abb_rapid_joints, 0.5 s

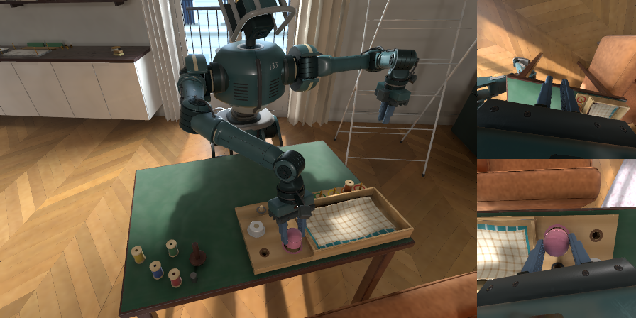R joints 93 7 -105 53 -87 69 35, 635 -46 67, 24 5 -97, 20 -98 0, 44. L joints 110 93 -91 119 98 -106 -62, 320 424 185, 1 1 -100, 100 1 1, 16. Torso joints 287. Base. Camera 1037 -274 666, -78 16 -61, 23 97 -3
T_ROB_R: MoveAbsJ [93.2,7.3,-104.8,53.2,-87.1,68.9,34.9], vmax, fine, tool0;
T_ROB_R: g_MoveTo 44.0;
T_ROB_L: MoveAbsJ [109.5,92.7,-90.8,119.4,98.0,-106.3,-61.7], vmax, fine, tool0;
T_ROB_L: g_MoveTo 15.9;
Set_torso [287.0];
Set_base [0.0,0.0,0.0];

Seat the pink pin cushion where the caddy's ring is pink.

T_ROB_R: MoveAbsJ [92.5,7.2,-105.0,53.0,-87.5,68.1,35.0], vmax, fine, tool0;
T_ROB_R: g_MoveTo 41.0;
Set_base [0.1,0.0,0.0];
